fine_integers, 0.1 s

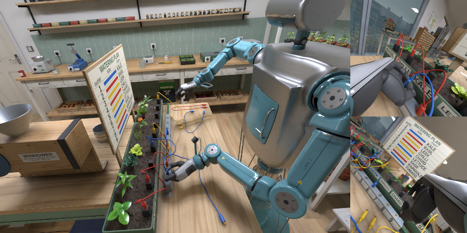R 445 -330 173, 43 14 -89, 85 26 45, 12, tips 18 28 106, 17 66 108, 6 43 74. L 544 118 68, 82 -39 -41, -42 -91 3, 0, tips 18 -36 105, 18 -58 108, 7 -45 62. Base. Camera 474 597 652, 1 -84 -54, -100 3 -7
44514,-32950,17260,16717,22679,5412,1174,1762,2782,10649,1731,6564,10830,646,4348,7428,54415,11757,6849,23912,-4963,15332,19,1756,-3644,10546,1844,-5800,10803,671,-4526,6221,0,0,0

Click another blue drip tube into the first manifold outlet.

44500,-32939,17259,16714,22681,5418,1172,1762,2764,10650,1710,6565,10822,569,4350,7460,54410,11768,6865,23934,-4987,15306,0,1956,-4844,9946,2144,-4301,9803,671,-4626,6021,2,-1,0
